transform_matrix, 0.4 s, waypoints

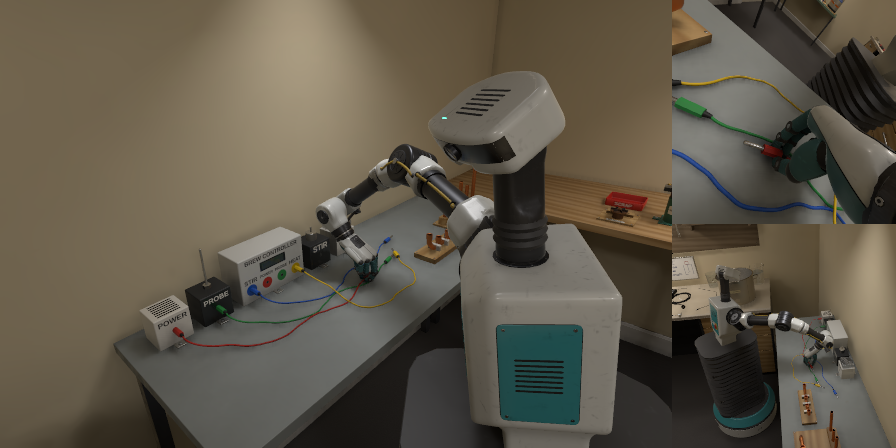R 354 -528 15, -4 -4 -100, -91 41 2, 8, tips 14 33 125, 25 55 126, 6 55 125, -10 41 60, -21 40 55. Base. Camera 148 529 661, 25 -88 -40, -97 -25 -4
matrix: -0.404 -0.914 -0.038 0.354 -0.913 0.406 -0.041 -0.528 0.053 0.018 -0.998 0.015; gripper: 0.008; thumb: 0.014 0.033 0.125; index: 0.025 0.055 0.126; middle: 0.006 0.055 0.125; ring: -0.010 0.041 0.060; little: -0.021 0.040 0.055
base: 0.000 0.000 0.000

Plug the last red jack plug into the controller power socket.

matrix: -0.283 -0.959 0.008 0.357 -0.957 0.282 -0.073 -0.524 0.068 -0.028 -0.997 0.040; gripper: 0.000; thumb: 0.016 0.050 0.119; index: 0.022 0.045 0.122; middle: 0.006 0.047 0.122; ring: -0.010 0.041 0.057; little: -0.021 0.041 0.052
